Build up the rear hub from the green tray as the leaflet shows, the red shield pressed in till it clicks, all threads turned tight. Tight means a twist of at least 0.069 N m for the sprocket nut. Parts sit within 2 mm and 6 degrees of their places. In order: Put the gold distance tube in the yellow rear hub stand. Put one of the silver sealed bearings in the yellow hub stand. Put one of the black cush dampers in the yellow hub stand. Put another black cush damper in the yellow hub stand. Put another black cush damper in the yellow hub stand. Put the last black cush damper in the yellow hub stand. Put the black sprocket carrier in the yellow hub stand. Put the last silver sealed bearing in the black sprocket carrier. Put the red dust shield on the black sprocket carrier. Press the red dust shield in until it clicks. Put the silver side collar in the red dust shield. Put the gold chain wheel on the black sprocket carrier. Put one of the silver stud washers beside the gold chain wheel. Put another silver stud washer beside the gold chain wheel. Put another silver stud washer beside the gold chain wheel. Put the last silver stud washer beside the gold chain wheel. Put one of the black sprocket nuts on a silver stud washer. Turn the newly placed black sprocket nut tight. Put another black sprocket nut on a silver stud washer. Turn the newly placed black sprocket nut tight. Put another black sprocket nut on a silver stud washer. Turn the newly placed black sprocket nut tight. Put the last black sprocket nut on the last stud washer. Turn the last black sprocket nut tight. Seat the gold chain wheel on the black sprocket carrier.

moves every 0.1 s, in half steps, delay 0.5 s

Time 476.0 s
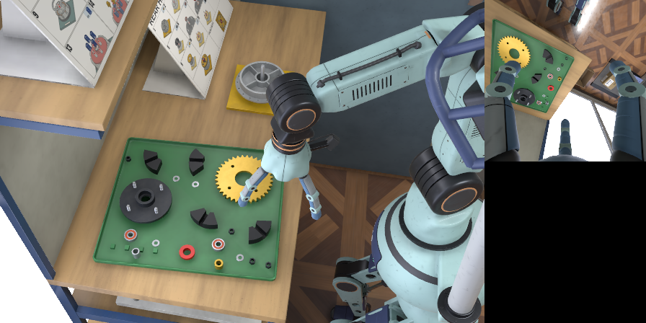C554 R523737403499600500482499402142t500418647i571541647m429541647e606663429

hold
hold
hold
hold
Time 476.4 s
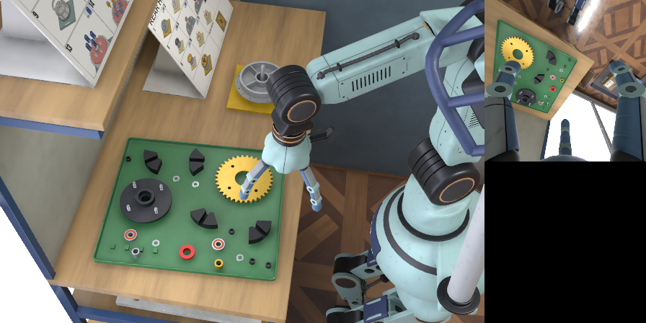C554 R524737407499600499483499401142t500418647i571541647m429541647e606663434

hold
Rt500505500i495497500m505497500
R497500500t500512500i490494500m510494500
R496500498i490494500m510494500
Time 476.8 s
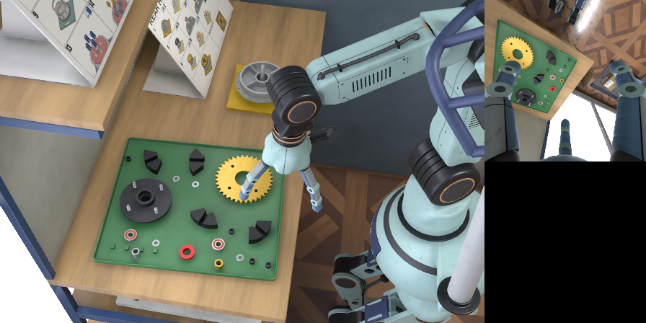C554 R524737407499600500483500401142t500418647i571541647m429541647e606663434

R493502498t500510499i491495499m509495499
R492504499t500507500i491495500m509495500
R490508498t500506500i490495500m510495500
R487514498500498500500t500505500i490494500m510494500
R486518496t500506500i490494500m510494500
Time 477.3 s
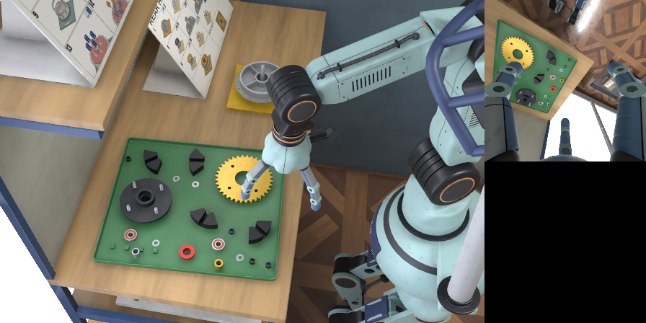C554 R524737407499600500483500401136t500423647i566538647m434538647e606663434

R485522498t500507500i490494500m510494500
R482526497500498500500t500508500i490494500m510494500
R480532496t500508500i490494500m510494500
R476536494t500509500i490494500m510494500
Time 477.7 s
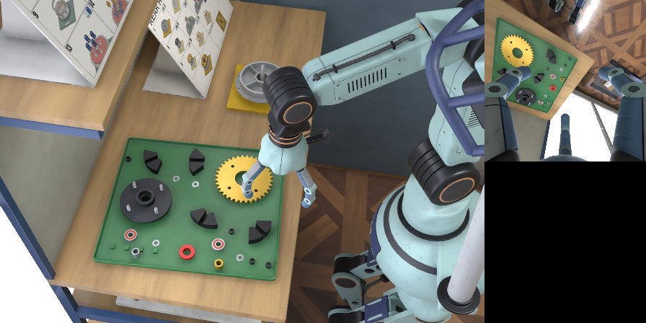C554 R522738406499600500483500401111t500435647i554531647m446531647e604663434

R473540494500498500500t500509500i489494500m511494500
R472542495t500509500i489494500m511494500
R472544495500498500500t500512500i489494500m511494500
R471546494t500512500i490494500m510494500
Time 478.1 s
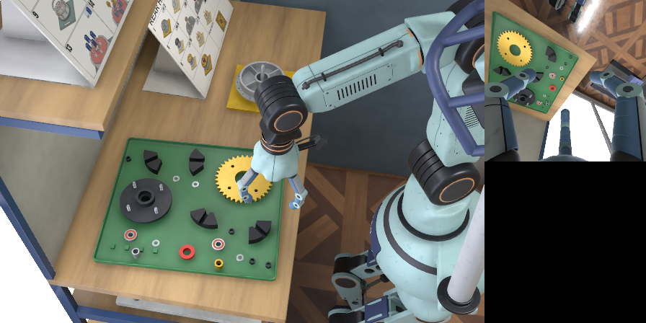C554 R518742406500600500485500401088t500442647i543525647m457525647e600663432

R468546494501498501500t500512500i495497500m505497500
R465546494501496501500t500512500i496497500m504497500
R468546494t500509500i499499500m501499500
R468546494499498501500t500506498i490494496m510494496
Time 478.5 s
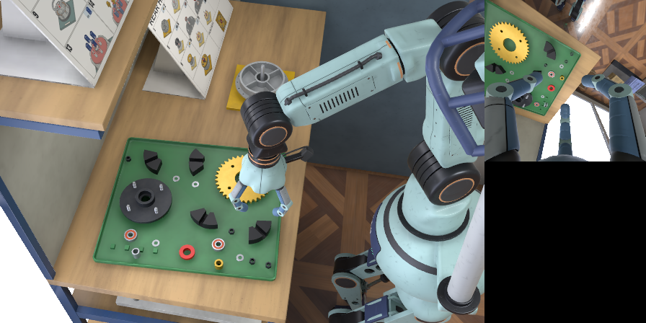C554 R513751404500600500486500401063t500453647i531518647m469518647e593665430

R471546494499498501500t500504500i499500500m501500500
R473546494500498500500t500506498i492496497m508496497
R475546496500498500500t500513496i487493494m513493494
R478544496t500501501i503502501m497502501
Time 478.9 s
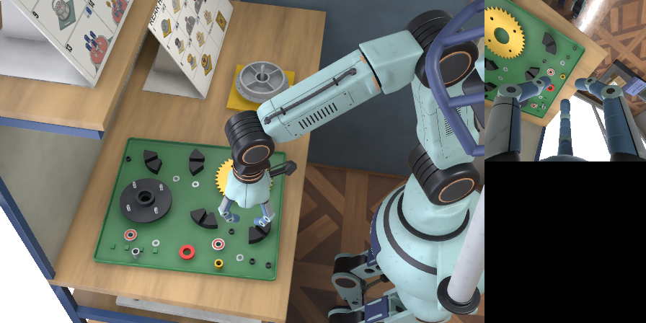C554 R506761403500600500488500401040t500468647i523513647m477513647e583667427

R480544496500498500500
R480546496t500494503
R482548497
R485546498500498503500
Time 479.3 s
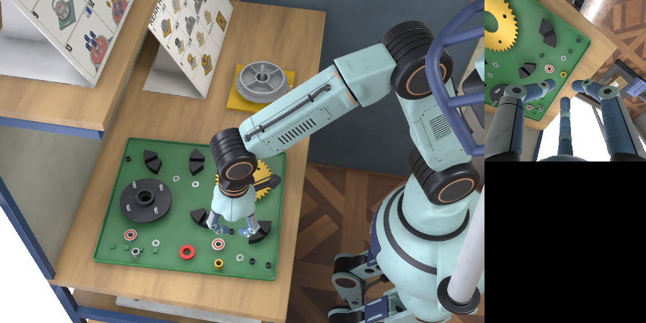C554 R499772401500600500490500401028t500475646i518510646m482510646e574671425

R487544498
R490540498
R490538498500500500500
R493532498
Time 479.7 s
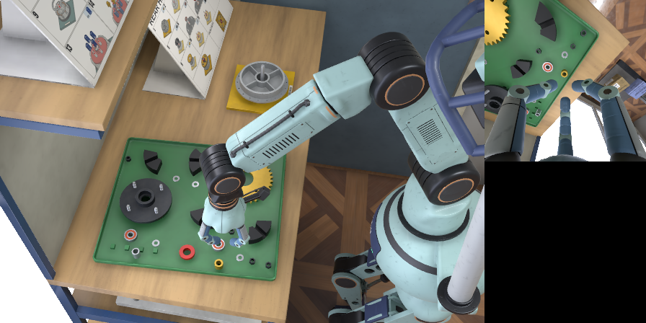C554 R494782400501600500491500400029t500477647i519511646m481511646e566676423

R497526500
R499524501
R499520501
R500514500
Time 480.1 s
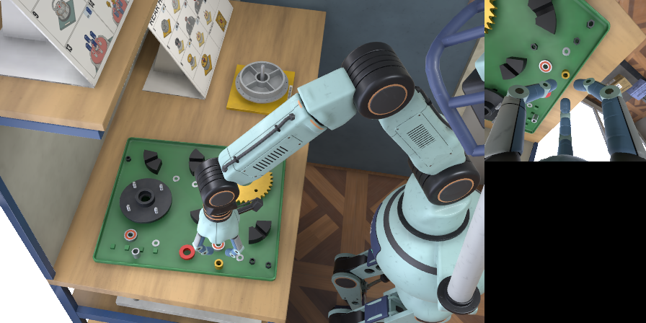C554 R491792400500600500492500400031t500476647i521512647m479512647e560680421

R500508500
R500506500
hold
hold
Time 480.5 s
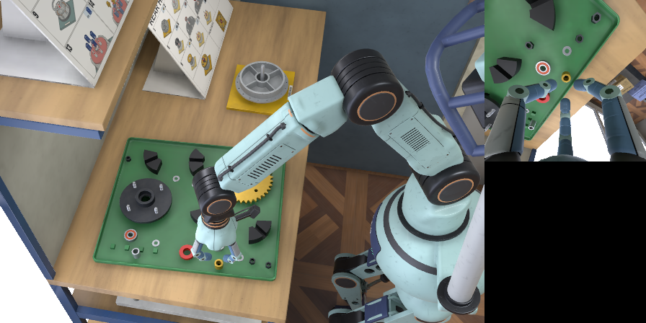C554 R490798400500600500492500400032t500476647i521512647m479512647e556682420

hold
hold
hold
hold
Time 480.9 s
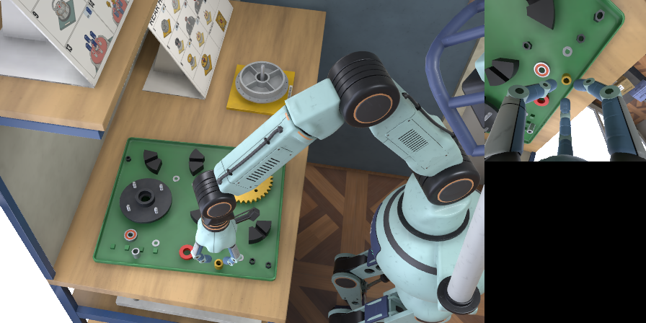C554 R490801400500600500492500400032t500476647i521512647m479512647e555683420

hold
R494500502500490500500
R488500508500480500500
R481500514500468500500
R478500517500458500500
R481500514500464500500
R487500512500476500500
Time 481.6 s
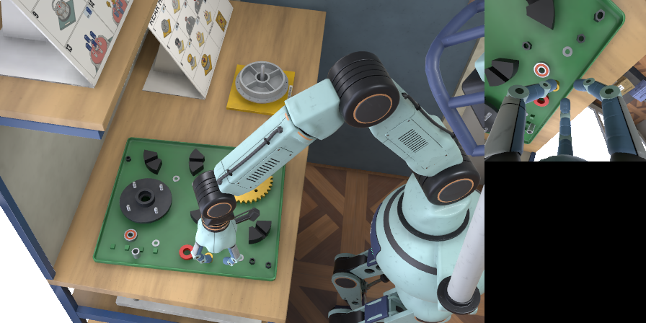C554 R490801400500600500492500400032t500476647i521512647m479512647e555683420

R493500507500488500500
R499500501
hold
R501502499
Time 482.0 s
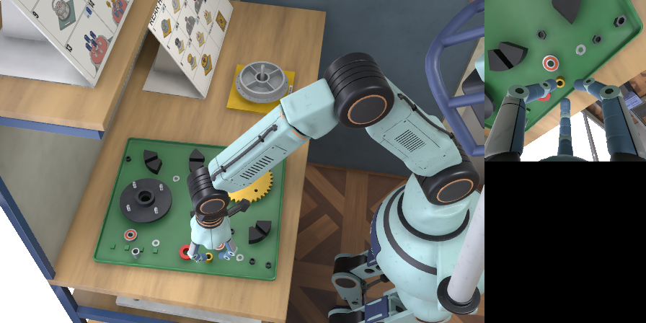C554 R486801402500600500515500401032t500476647i521512647m479512647e553685421

R500502500
hold
hold
hold
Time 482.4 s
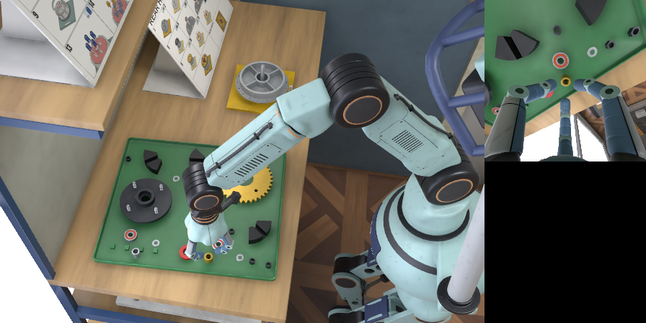C554 R485801404500600500527500404032t500476647i521512647m479512647e552686422

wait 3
R500504500
R499510499
R499520496
R499528496
R499532499
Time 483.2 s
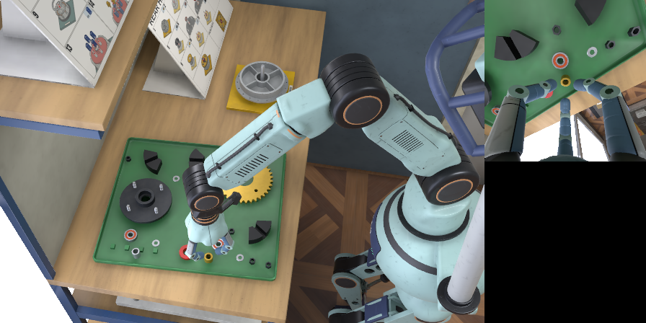C554 R485801404500600500526500404032t500476647i521512647m479512647e552686422

R500532500
R500522500
R500514500
hold
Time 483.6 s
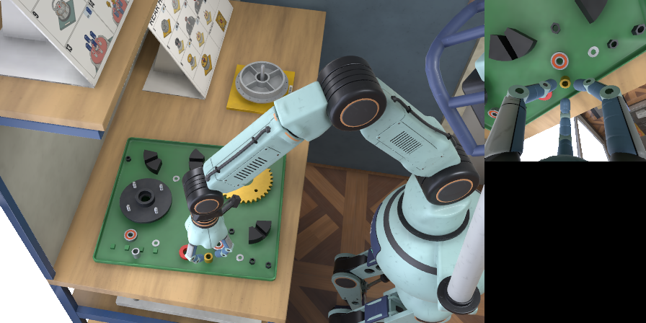C554 R484804403500600500526500404032t500476647i521512647m479512647e551687421

hold
Rt500505500i496497500m504497500
hold
Rt500505500i496497500m504497500
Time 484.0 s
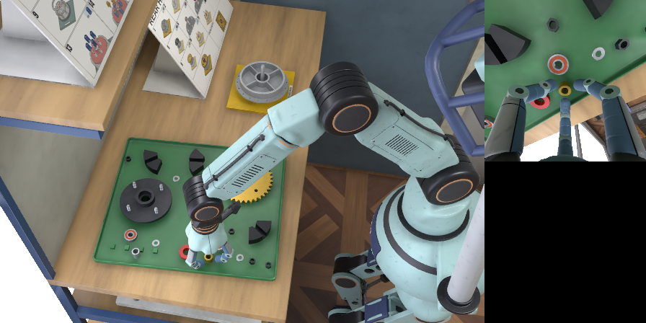C554 R484810403500600500526500404032t500476647i521512647m479512647e548690420

Rt500505500i495498500m505498500
Rt500505500i496498500m505498500
Rt500505500i495498500m505498500
Rt500501500i499499500m501499500
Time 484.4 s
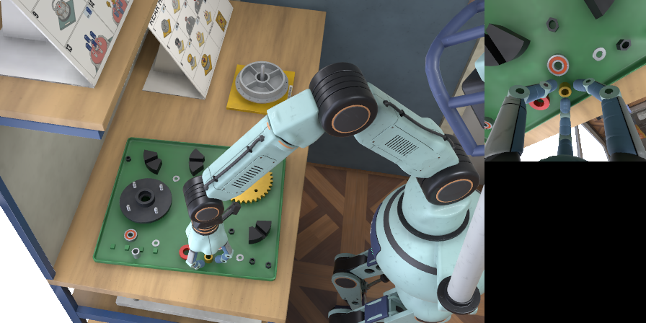C554 R484810403500600500526500404028t500478647i519511647m481511647e548690420

Rt500504498i495497497m505497497
Rt500507496i491494494m509494494
Rt500509495i488493493m512493493
Ri489494494
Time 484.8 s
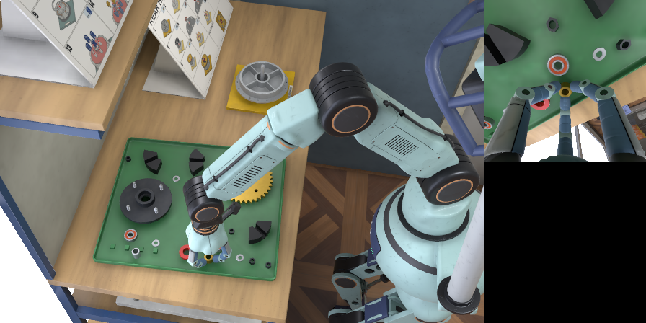C554 R484810403500600500526500404018t500484647i515509647m485509647e548690420

Rm510494495
hold
hold
R503482513
R508460530500502500500
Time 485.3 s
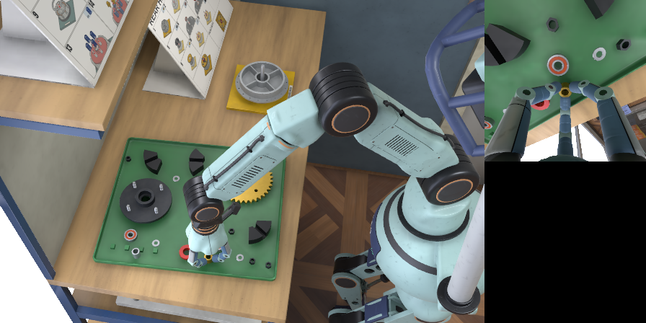C554 R484810403500600500526500404015t500485647i514508646m486508646e548690420

R515430556500504500500
R522406579500506500500
R528396604500508500500
R531404620500512497500
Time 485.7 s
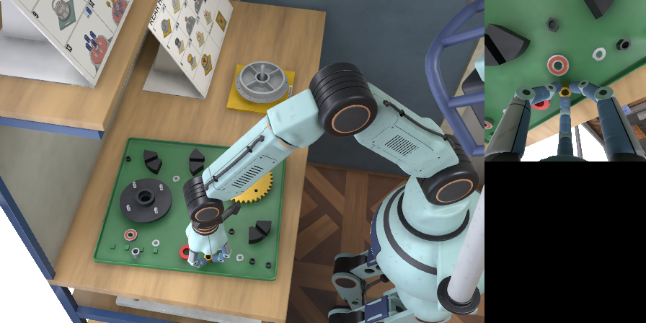C554 R484810403500600500526500404015t500485646i514508646m486508646e548690420

R533430628500514497500
R535464627501514499500
R532484627501516499500
R533494628501520499500
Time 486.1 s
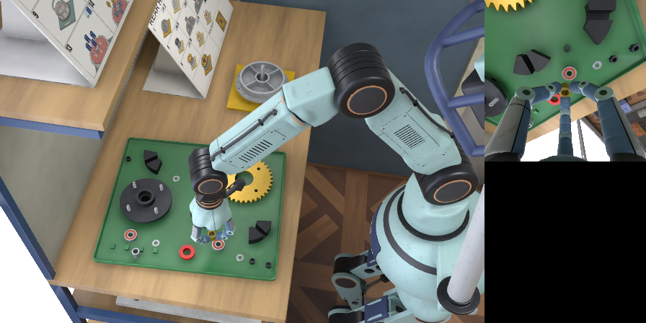C554 R487796415499600500524500403015t500485646i514508646m486508646e557682427

R535500630501522499500
R535502630501524499500
R533502628501526499500
R532500629503526500500
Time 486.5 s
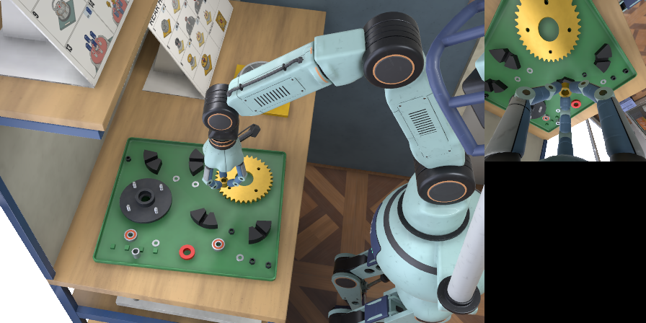C554 R494781442500600499514500401015t500485646i514508646m486508646e569674436

R533500628503522500500
R533500628501520499500
R533502628501518499500
R532502627503516500500
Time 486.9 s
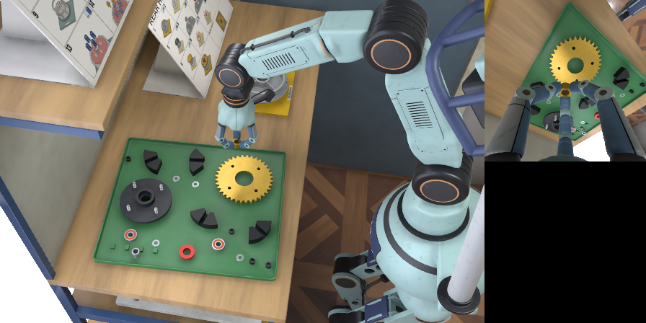C554 R501780471500600499498499400015t500485646i514508646m486508646e571674444

R532500627503514500500
R532500624501512499500
R530502612500510500500m511493494
R523502589501506501500
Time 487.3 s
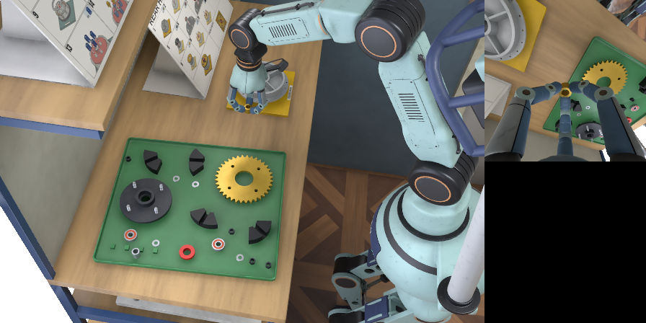C554 R508780499500600499480499402015t500485646i514508646m486508646e570677455

R515500562503504500500
R509500537
R503500516
R500502503
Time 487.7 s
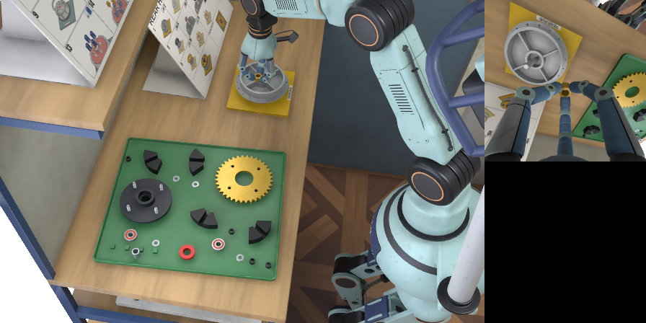C554 R514780527501600499470500405015t500485646i514508646m486508646e568683469

R500508500
R500512500
R500510500500502500500
hold
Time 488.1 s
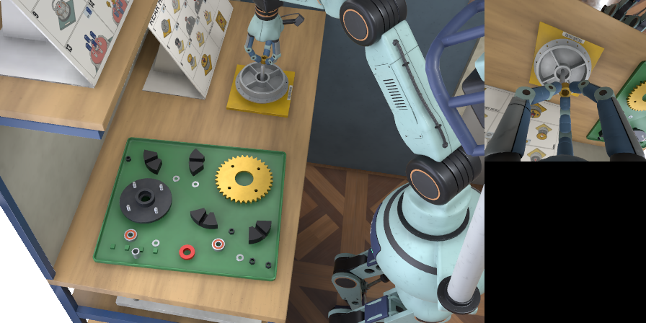C554 R518780542500600500467500406015t500485646i514508646m486508646e568689477

hold
hold
hold
hold
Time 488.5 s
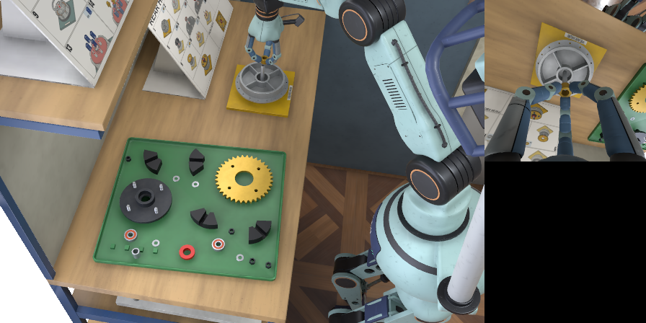C554 R518782543500600500467500406015t500485646i514508646m486508646e568689478

hold
R499500499
R497502500
R497506500
R496508501
R496506501
R497504500501500501500
R500506500
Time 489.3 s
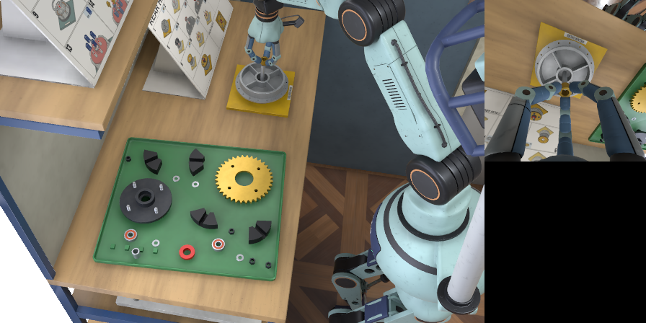C554 R518782543500600500466500406015t500485646i514508646m486508646e568689478

R500510500
R500520500
R500528500
R500534500
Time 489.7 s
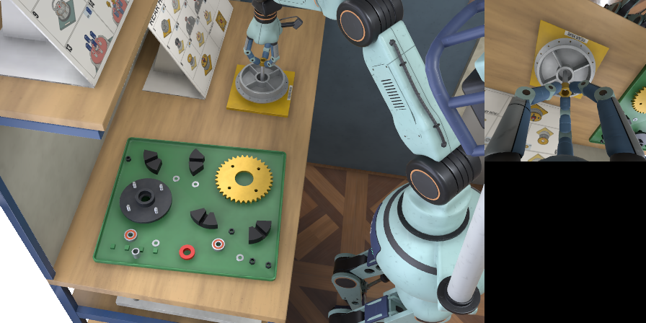C554 R517784543500600500466500406015t500485646i514508646m486508646e567690479

R500536500
R500536500i490495495
R500532500
R500522500
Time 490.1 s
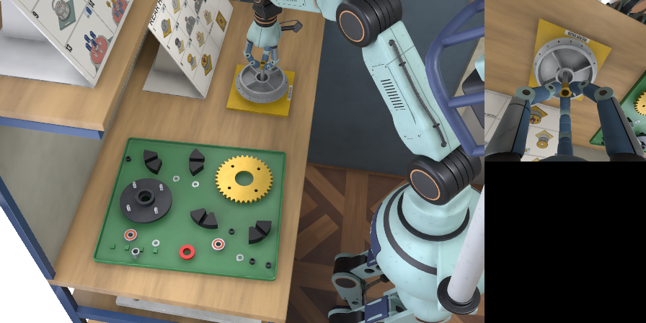C554 R517787543500600501466500406015t500485646i514508646m486508646e567691479

R500512500
R500506500
hold
hold
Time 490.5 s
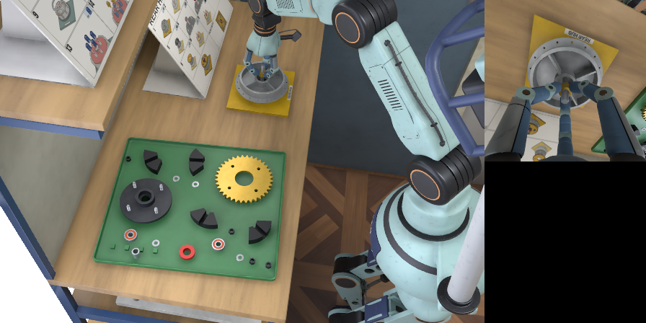C554 R517795543500600500466500406015t500485646i513508646m486508646e565693481

Rt500504498i495497498m506497497
Rt500499500i499500500m501500500
Rt500498500i502501500m498501500
Rt500496500i503502500m496502500
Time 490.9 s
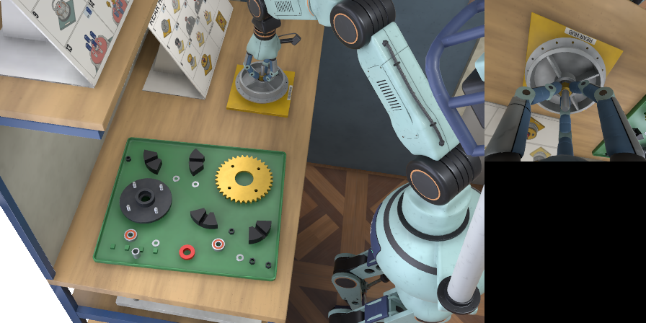C554 R517797543500600501466501406015t500485646i513508646m486508646e564694481

Rt500495500i504502500m496502500
Ri503502500
Ri503502500m497502500
Rm497501500
hold
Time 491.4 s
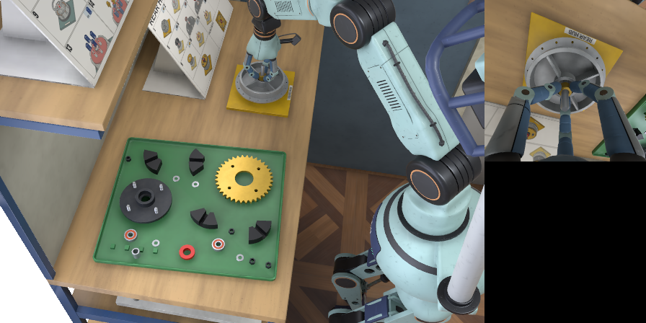C554 R517797543500600501466500406018t500484646i515509646m485509646e564694481

Rm499500500
hold
Rm500500501
hold
hold
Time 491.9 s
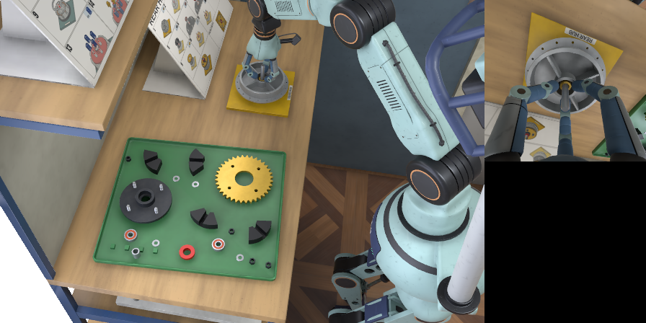C554 R517797543500600501466501406026t500479646i518511646m482511646e564694481

R500484500i499500500
R500464500
R500442497t500499500i500499500
R498430491t500493501i506503501m495503500
R493448471t500491501i507504501m494504500
R489474448m494504500
R481492421i504502500
R477498398
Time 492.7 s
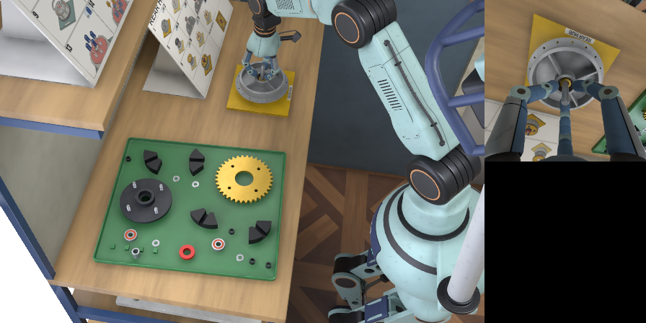C554 R517793543500600501466500406026t500479646i518511646m481511647e565693480

R475500384499502499500
R472500375
R471500374500502500500
R472500375499504501500
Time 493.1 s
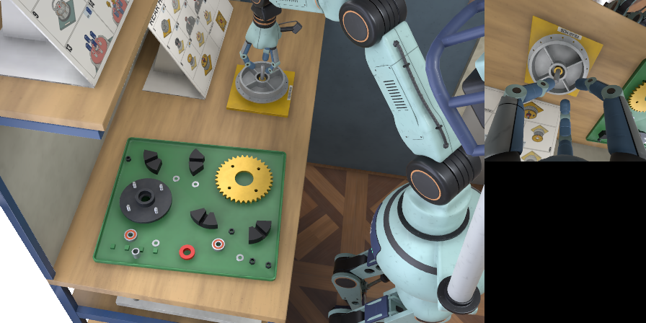C554 R516783537500600501466501406039t500472647i524514647m476514647e568687474

R472500375
R471500374497504500500
R469500375
R471500376499502499500
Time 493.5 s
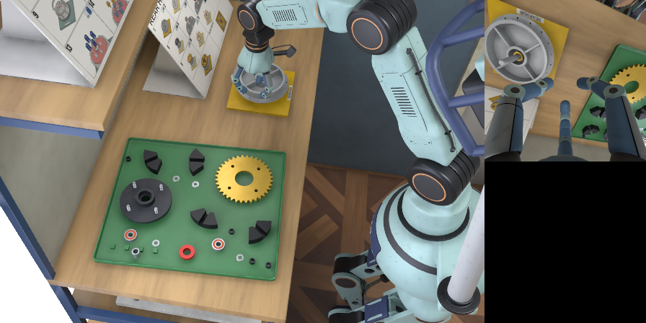C554 R511782512500600501465501406043t500470647i525515647m475515647e569679461

R471500376499504499500
R470500372499504501500
R471500374
R472500375497502500500
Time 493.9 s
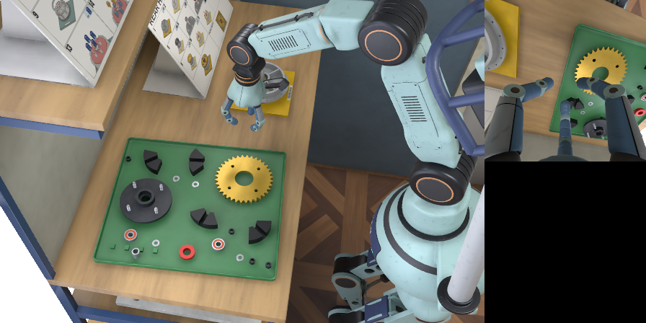C554 R505782483500600501462501407043t500470647i525515647m475515647e571674448

R471500376
R471502379499502501500
R473504393499502501500
R478512412
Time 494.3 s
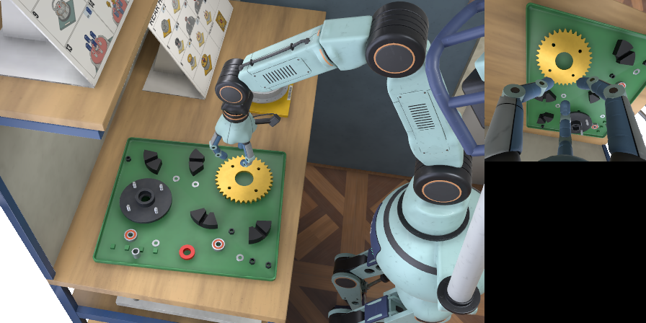C554 R499782455500600501460501408043t500470647i525515647m475515647e571673439

R484532439
R489554464
R494568484
R499572496
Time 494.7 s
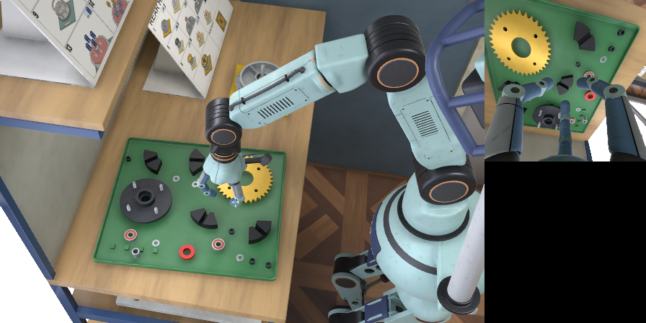C554 R494782428500600501459501409043t500470647i525515647m474515647e568674432

R500556500
R501536501
R501516501
hold
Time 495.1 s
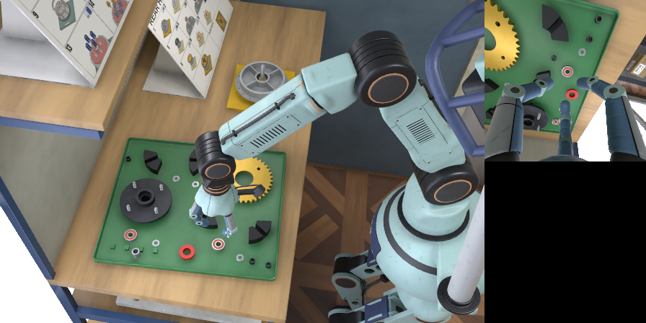C554 R490789413500600501458501409043t500470647i526515647m474515647e562678426

hold
hold
hold
hold
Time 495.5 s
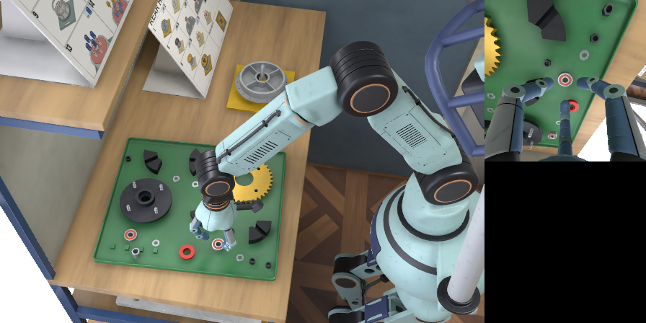C554 R490801413500600500458500409043t500470647i526515647m474515647e556683425

hold
R499504499
R499510499
R497520500
R497528500
R499534499
R500532500
R500522500
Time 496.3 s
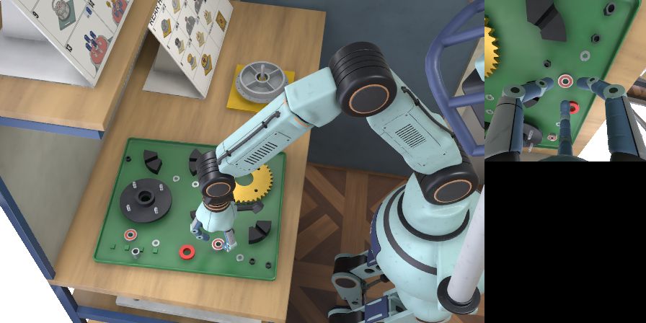C554 R490802413500600500458500409043t500470647i526515647m474515647e555683425

R500514500
hold
hold
Rt500506500i496498500m505497500
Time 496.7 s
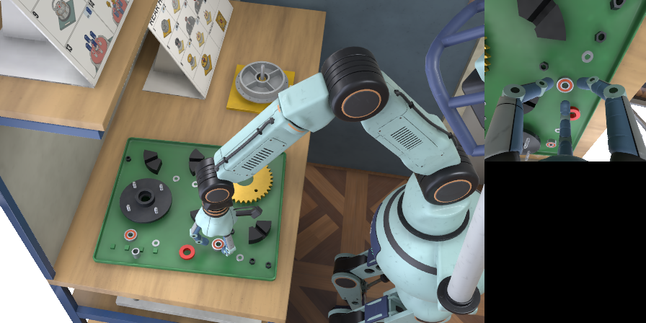C554 R490808412500600500458500409043t500470647i526515647m474515647e552686425

hold
Rt500506500i496498500
Rt500506500i496497500m505497500
Rt500506500i496497500m505497500
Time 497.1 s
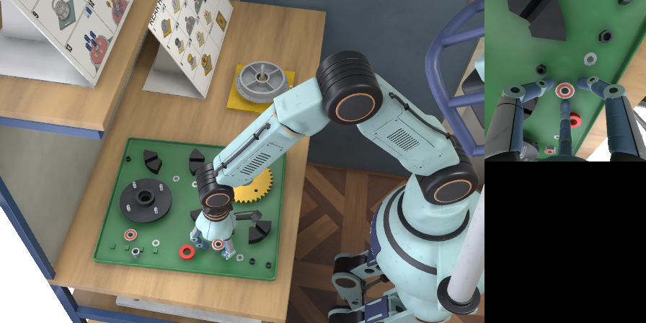C554 R490811412500600500458500409043t500470647i526515647m475515647e550687425

Rt500506500i496497500
Rt500503499i498499499m502499499
Rt500505497i494497497m507496497
Rt500508495i490494494m511493494
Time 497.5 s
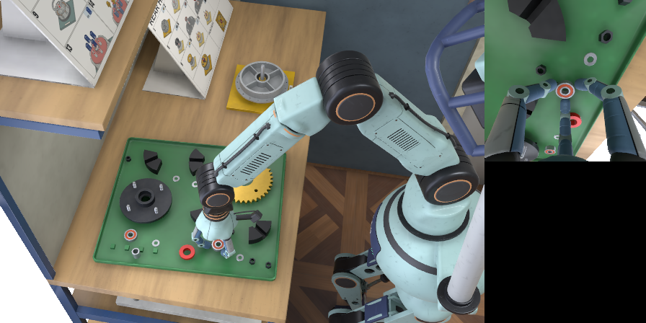C554 R490811412500600500458500409033t500476647i522513647m479512647e550687425

Rt500510496i488493495m512493494
Rt500509496i489493495
hold
hold
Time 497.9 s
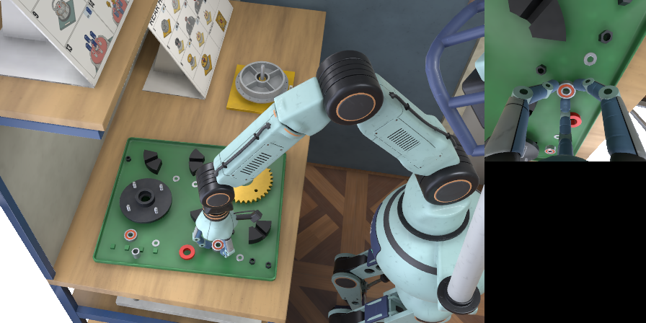C554 R490811412500600500458500409028t500479648i520512647m480512647e550687425

R500484500
R501460504
R504430520500502500500
R510406542500504500500
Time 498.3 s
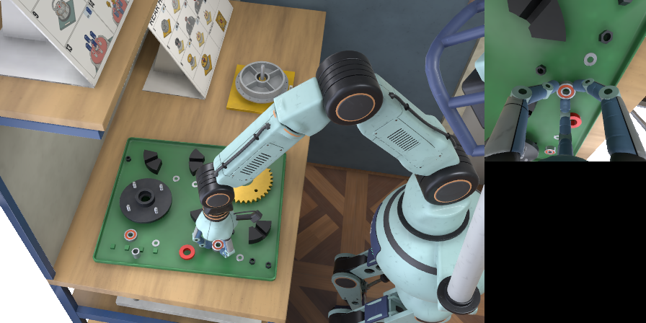C554 R490811412500600500458500409026t500480647i519511646m481511646e550687425

R517400570500506500500
R522408595500508497500
R527436615500510497500
R528468622500514500500
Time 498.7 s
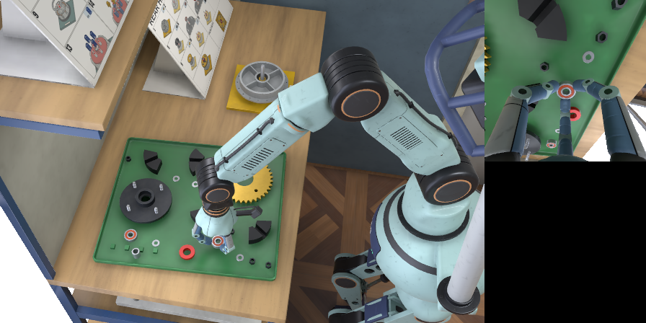C554 R490805413500600500458500409026t500480646i519511646m481511646e553685425

R529488626501516499500
R530498628501516499500
R529500629503520500500
R530500631503522500500
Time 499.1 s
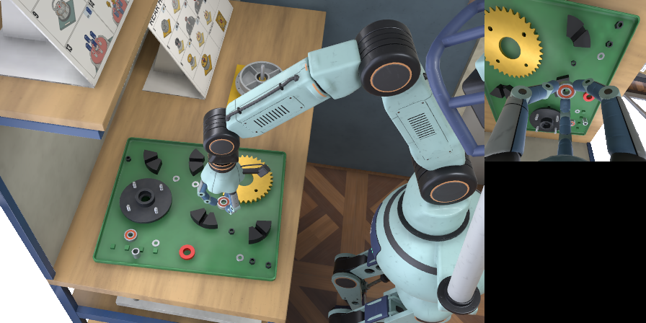C554 R494785431500600500453500412026t500480646i519511646m481511646e565676432

R530502628501524499500
R529502629501526499500
R528500628503524500500
R529500629503522500500
